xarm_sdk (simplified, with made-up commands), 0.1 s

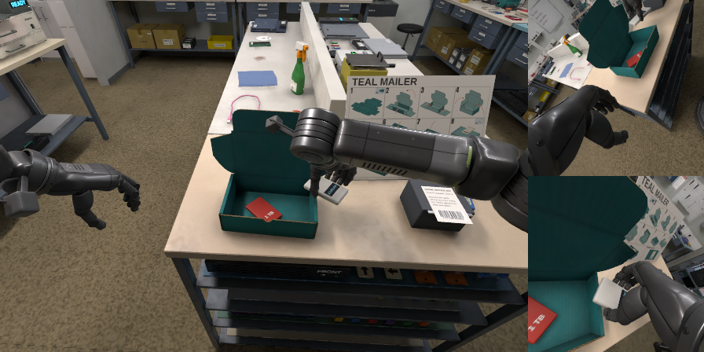R 522 -111 122, 0 0 -100, 79 -62 0, 51, tips 15 13 124, 21 78 126, 4 79 125, -12 80 122, -28 74 109. L 387 312 152, 0 0 -100, -77 64 0, 48, tips 15 -15 124, 21 -78 125, 4 -78 125, -12 -79 122, -27 -81 109. Base. Head 3 42. Camera 83 6 550, 73 4 -68, 5 -100 0
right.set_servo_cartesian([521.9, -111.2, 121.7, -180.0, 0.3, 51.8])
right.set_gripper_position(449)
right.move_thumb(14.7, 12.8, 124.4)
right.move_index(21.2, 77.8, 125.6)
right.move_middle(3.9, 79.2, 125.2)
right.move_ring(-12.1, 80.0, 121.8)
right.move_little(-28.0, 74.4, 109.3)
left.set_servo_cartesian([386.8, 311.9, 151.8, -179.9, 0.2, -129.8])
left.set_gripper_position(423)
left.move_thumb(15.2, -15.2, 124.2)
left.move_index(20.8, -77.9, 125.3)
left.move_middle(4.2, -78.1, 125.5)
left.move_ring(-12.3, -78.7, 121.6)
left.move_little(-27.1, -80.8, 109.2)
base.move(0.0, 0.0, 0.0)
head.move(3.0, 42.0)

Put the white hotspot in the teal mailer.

right.set_servo_cartesian([526.2, -53.7, 122.6, -180.0, 0.0, 49.9])
right.set_gripper_position(316)
right.move_thumb(15.6, 35.1, 120.4)
right.move_index(20.9, 63.6, 123.5)
right.move_middle(4.1, 72.9, 124.2)
right.move_ring(-12.5, 76.3, 120.9)
right.move_little(-27.9, 74.3, 109.3)
left.set_servo_cartesian([386.8, 311.7, 152.3, -179.9, 0.3, -129.8])
left.set_gripper_position(420)
left.move_thumb(15.3, -14.8, 123.8)
left.move_index(21.2, -77.7, 125.2)
left.move_middle(4.2, -78.7, 125.3)
left.move_ring(-12.3, -78.8, 122.0)
left.move_little(-26.9, -80.3, 109.1)
base.move(0.0, 0.1, 0.0)
